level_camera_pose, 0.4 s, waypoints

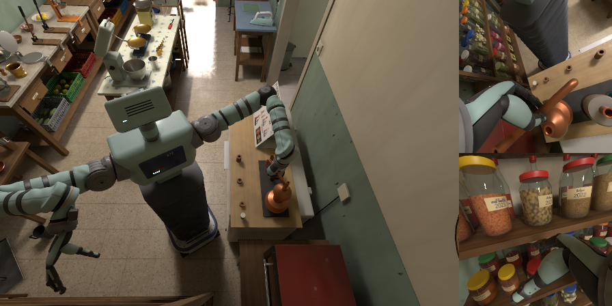R -376 649 39, 64 61 -48, -59 -2 -81, 81, tips 13 -10 103, 18 89 104, 3 90 105. L 255 873 466, 48 85 21, 76 -53 38, 9, tips 13 -28 104, 18 -48 105, 4 -50 105. Base. Camera 1245, 3 84 55, 100 -4 0
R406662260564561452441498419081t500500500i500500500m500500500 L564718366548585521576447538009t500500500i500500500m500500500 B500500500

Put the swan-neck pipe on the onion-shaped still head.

L577724377556582507581444514000t505472486i498524487m500507497
